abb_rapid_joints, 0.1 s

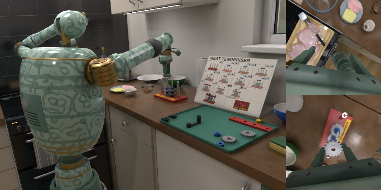R joints 112 10 -107 38 -107 112 -117, 646 -169 153, 0 0 -100, -96 -28 0, 54. L joints 165 77 -115 131 160 -127 99, 336 330 284, 29 0 -96, 0 -100 0, 110. Torso joints 317. Base. Camera -594 -989 446, 74 61 -27, 62 -78 -6
T_ROB_R: MoveAbsJ [111.6,10.2,-107.3,37.7,-106.8,112.0,-117.1], vmax, fine, tool0;
T_ROB_R: g_MoveTo 53.7;
T_ROB_L: MoveAbsJ [165.4,77.1,-114.6,130.6,159.7,-127.4,99.0], vmax, fine, tool0;
T_ROB_L: g_MoveTo 110.0;
Set_torso [317.3];
Set_base [0.0,0.0,0.0];

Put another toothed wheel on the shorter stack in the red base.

T_ROB_R: MoveAbsJ [111.1,10.1,-107.3,37.5,-106.8,111.6,-117.0], vmax, fine, tool0;
T_ROB_R: g_MoveTo 47.9;
Set_base [0.1,0.1,0.0];
